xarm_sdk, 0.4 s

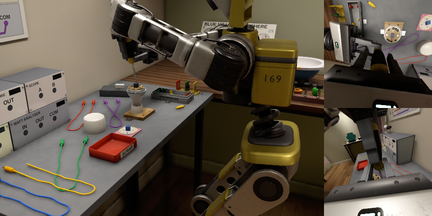R 460 -141 213, 30 95 -9, 95 -30 2, 29. L 461 -129 238, -5 -23 -97, 30 92 -23, 54. Base. Camera -73 1011 496, 31 -88 -36, -94 -33 -1
right.set_servo_cartesian([459.8, -140.8, 213.3, 165.9, -84.9, 86.7])
right.set_gripper_position(222)
left.set_servo_cartesian([461.2, -129.3, 238.1, -166.6, 1.2, 162.3])
left.set_gripper_position(417)
base.move(0.0, 0.0, 0.0)

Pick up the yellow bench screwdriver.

right.set_servo_cartesian([459.8, -140.7, 213.5, 165.9, -85.0, 86.7])
right.set_gripper_position(145)
left.set_servo_cartesian([461.2, -129.4, 238.4, -166.6, 1.3, 162.3])
left.set_gripper_position(0)
base.move(-0.1, 0.0, 0.0)
